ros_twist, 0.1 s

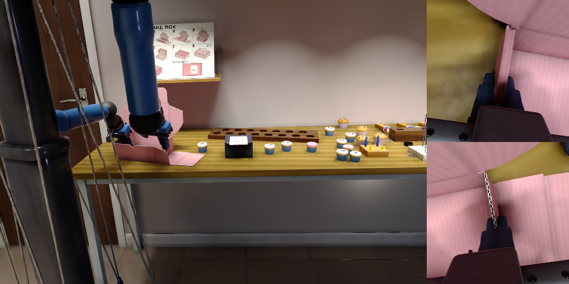R 481 -42 52, 37 0 -93, -1 -100 0, 2. L 487 167 34, 47 1 -88, -1 -100 -1, 15. Base. Camera -672 -720 493, 89 34 -31, 35 -94 -4

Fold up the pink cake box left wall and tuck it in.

right_twist: {linear: {x: 0.000, y: 0.000, z: 0.000}, angular: {x: 0.00, y: 0.00, z: 0.00}}
right_gripper: {position: 0.005}
left_twist: {linear: {x: -0.006, y: -0.002, z: 0.005}, angular: {x: 0.00, y: 0.00, z: 0.00}}
left_gripper: {position: 0.013}
cmd_vel: {linear: {x: 0.000, y: 0.000}, angular: {z: 0.00}}
